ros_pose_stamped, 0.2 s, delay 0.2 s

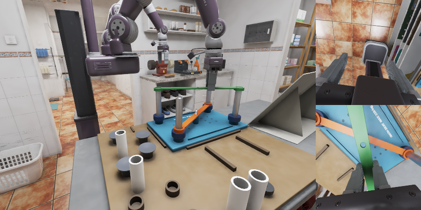R 361 -414 1055, 0 0 -100, 49 87 0, 23. L 439 180 1137, 0 0 -100, 0 -100 0, 94. Base. Camera -108 -884 1192, 40 86 -32, 90 -43 -2
right_pose: {position: {x: 0.3607, y: -0.4144, z: 1.0546}, orientation: {x: -0.254, y: -0.967, z: -0.001, w: 0.000}}
right_gripper: {position: 0.0231}
left_pose: {position: {x: 0.4387, y: 0.1796, z: 1.1366}, orientation: {x: -1.000, y: 0.000, z: 0.001, w: 0.000}}
left_gripper: {position: 0.0940}
base: {forward: 0.0000, left: 0.0000, turn_left: 0.000}

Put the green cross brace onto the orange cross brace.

right_pose: {position: {x: 0.3611, y: -0.4143, z: 1.0182}, orientation: {x: -0.254, y: -0.967, z: -0.001, w: 0.001}}
right_gripper: {position: 0.0000}
left_pose: {position: {x: 0.4383, y: 0.1800, z: 1.1367}, orientation: {x: -1.000, y: 0.000, z: 0.000, w: 0.000}}
base: {forward: -0.0001, left: 0.0000, turn_left: 0.000}
